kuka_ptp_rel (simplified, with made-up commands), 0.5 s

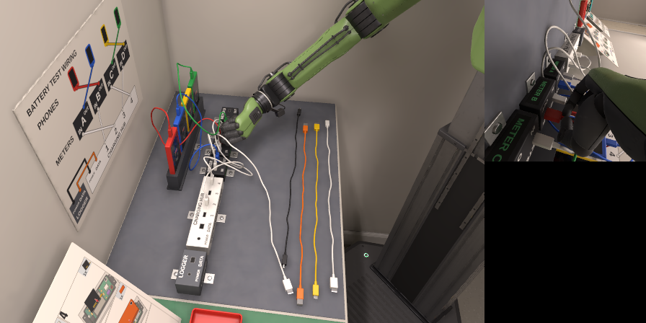R joints -23 41 66 28 -32, 380 -497 60, 72 -53 -45, 61 79 4, 0, tips 16 37 106, 19 52 108, 6 44 64, -10 43 56. Torso joints 879. Base. Camera 778 227 824, -38 -57 -73, -83 55 0

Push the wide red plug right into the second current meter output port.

PTP_REL {A1 0.07, A2 -0.23, A3 -0.76, A4 0.37, A5 -0.44}
